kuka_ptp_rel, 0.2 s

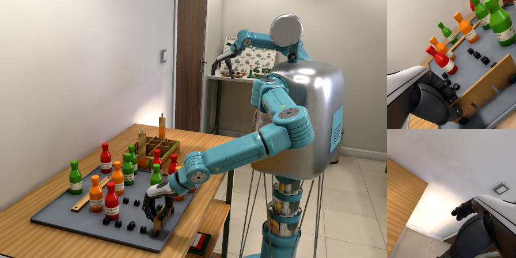R joints 126 57 -101 115 80 -77 60, 493 -244 323, 0 0 -100, 100 0 0, 96, tips 15 -12 123, 21 106 124, 4 106 125. L joints 97 132 -115 97 110 -29 -34, 185 666 64, 6 1 -100, -96 -28 -6, 4, tips 15 -37 124, 21 -57 125, 4 -57 125. Torso joints 345. Base. Camera -379 1369 664, 51 -79 -33, -83 -55 4

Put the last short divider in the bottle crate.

L: GRIP(0.0)
L: SET_thumb({thumb_x 0.1, thumb_y -2.4, thumb_z 0.0})
L: SET_index({index_x 0.0, index_y 2.6, index_z 0.1})
L: SET_middle({middle_x 0.0, middle_y 4.5, middle_z 0.1})
